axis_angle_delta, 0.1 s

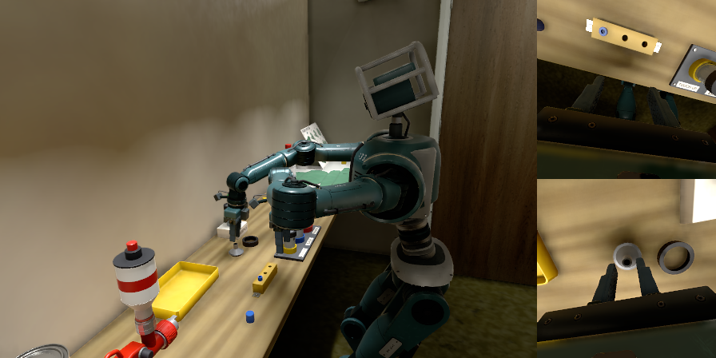R 562 71 73, 13 0 -99, 0 -100 0, 30. L 339 200 133, 0 0 -100, 0 -100 0, 67. Base. Camera 66 1090 606, 32 -91 -28, -95 -32 -5

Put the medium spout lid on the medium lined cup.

right position: 0.1 0.0 -0.2; rotation: 0.47 -0.82 -0.33 0.1
left position: 0.0 0.0 0.0; rotation: 0.15 -0.50 0.85 0.1
base: 0.0 0.0 0.0
